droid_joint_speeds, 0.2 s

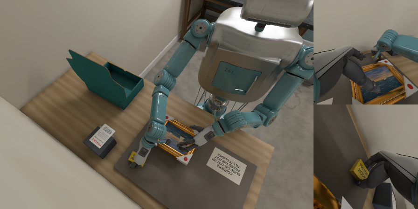R joints 59 21 -40 57 10 -65 19, 681 -322 29, 2 -37 -93, 100 -2 3, 46, tips 15 16 125, 21 76 126, 4 77 125. L joints 44 -7 -35 92 25 -69 48, 526 -134 158, -7 -66 -74, -98 18 -7, 96, tips 15 12 123, 21 -104 125, 4 -107 125. Torso joints 328. Base. Camera 850 -132 922, -48 -22 -85, -40 92 -1

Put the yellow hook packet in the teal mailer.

[0.05, 0.09, 0.05, 0.28, 0.07, -0.28, -0.07, 0.68, 0.000, 0.000, 0.000, 0.000, 0.000, 0.000, 0.000, 0.000, 0.000, 0.00, 0.00, 0.00, 0.01, 0.00, 0.00, 0.00, 0.00, 0.000, 0.000, 0.000, 0.000, 0.000, 0.000, 0.000, 0.000, 0.000, 0.000, 0.000, 0.000, 0.00]
